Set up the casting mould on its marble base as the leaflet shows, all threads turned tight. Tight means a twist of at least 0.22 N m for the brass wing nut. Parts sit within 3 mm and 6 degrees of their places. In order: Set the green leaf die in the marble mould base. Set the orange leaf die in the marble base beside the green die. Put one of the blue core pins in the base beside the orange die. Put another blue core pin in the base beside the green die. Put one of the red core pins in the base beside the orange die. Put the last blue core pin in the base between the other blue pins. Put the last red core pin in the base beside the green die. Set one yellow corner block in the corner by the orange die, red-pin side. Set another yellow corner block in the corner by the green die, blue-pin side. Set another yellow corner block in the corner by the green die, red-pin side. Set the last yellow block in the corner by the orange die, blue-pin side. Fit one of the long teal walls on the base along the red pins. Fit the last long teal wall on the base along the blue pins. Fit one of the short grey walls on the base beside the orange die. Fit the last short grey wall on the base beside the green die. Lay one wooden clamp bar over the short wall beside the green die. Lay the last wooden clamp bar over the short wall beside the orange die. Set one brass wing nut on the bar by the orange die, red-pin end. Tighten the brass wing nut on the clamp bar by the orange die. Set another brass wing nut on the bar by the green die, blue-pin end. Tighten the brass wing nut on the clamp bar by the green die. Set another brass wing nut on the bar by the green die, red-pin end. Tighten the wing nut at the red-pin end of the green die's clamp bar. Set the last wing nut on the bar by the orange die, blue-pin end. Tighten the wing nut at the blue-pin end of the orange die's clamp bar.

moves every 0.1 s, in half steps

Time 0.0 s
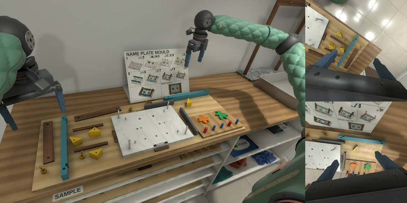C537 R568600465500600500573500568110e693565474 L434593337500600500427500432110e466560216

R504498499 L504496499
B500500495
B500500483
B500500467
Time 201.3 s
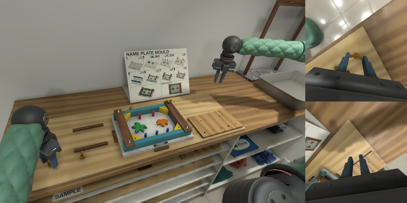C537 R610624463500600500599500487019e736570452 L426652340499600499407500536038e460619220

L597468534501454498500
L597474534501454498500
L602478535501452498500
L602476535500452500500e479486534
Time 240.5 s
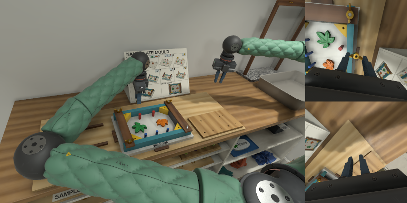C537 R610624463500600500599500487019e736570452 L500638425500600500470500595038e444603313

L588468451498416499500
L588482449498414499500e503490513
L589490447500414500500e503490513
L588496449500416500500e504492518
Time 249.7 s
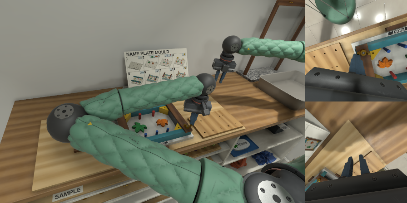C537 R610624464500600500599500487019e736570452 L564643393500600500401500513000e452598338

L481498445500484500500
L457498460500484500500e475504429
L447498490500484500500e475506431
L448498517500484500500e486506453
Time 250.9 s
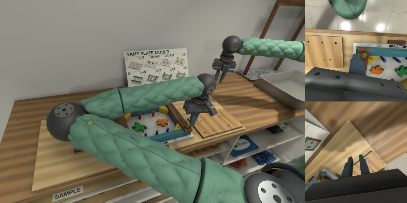C537 R610624464500600500599500487019e736570452 L564644393499600500403499477000e452597338

L479498445501484498500e478502442
L456498462500484500500
L446498492498484499500
L449498520498484499500
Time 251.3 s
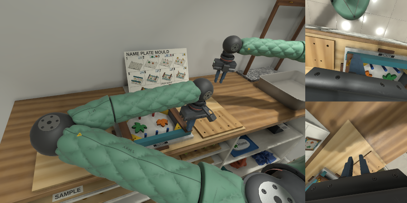C537 R610623463500600500599500487019e736570452 L557644385500600500406500466000e447597325

L470498544500484500500
L495498550499486502500
L505498536499490502500
hold
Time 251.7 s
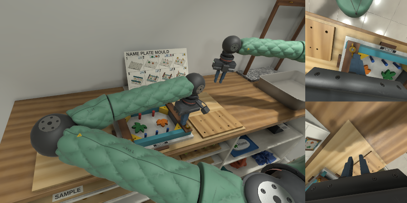C537 R610624464500600500599500487019e736570452 L553644394500600499410500457000e448598327

hold
L503496497
L502496499
L503490497500504500500
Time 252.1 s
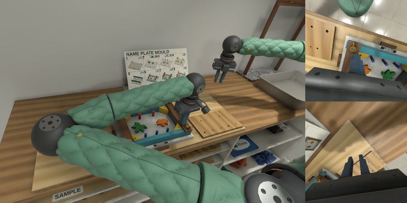C537 R610623463500600500599500487019e736570452 L553644394500600500410500457000e448598327

L504482493500508500529
L513482489500520500500
L522488487500530500500
L526494488500520500500e505496520
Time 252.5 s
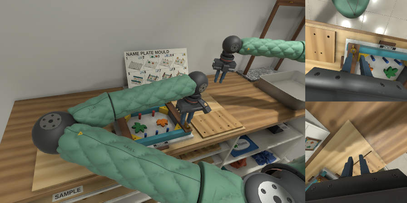C537 R610624463500600500599500487019e736570452 L556641392500600500405500470029e448597328

L523500490
L514510493
L505520497
L501522498
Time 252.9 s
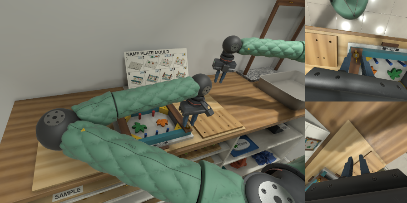C537 R610624463500600500599500487019e736570452 L558644391500600500404500472029e449597331

L501518498
L502510499
hold
hold
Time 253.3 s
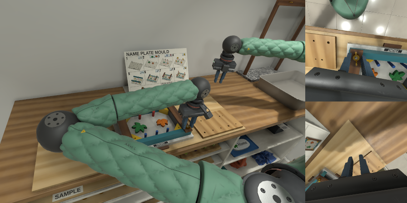C537 R610624463500600500599500487019e736570452 L558647391500600500404500472029e449599331

L502496499502502501471
hold
L501496498500500500500
hold
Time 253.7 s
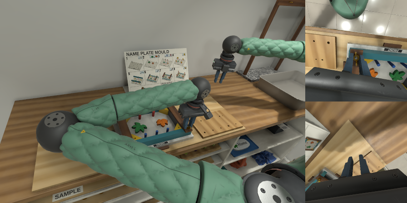C537 R610624463500600500599500487019e736570452 L558646391500600500404500473017e449599330

L501498498500506500500
L502498499500538500500
L502498499500574500500
L502498499500592500500e501506504
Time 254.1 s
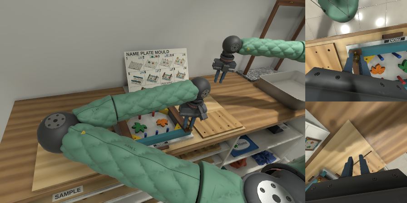C537 R610624463500600500599500487019e736570452 L558646391500600500400500509017e449600331

L501498498500594500500
L501498498500594500500
L501496498500594500500
L501496498500596500500
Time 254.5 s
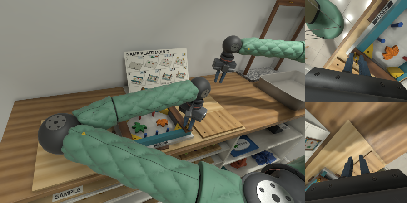C537 R610624463500600500599500487019e736570452 L559646391500600500424500565017e449602331

L500496500502594501500e503510505
L500496500502594501500
L500496500500592500500
L500496500500594500500e503510505
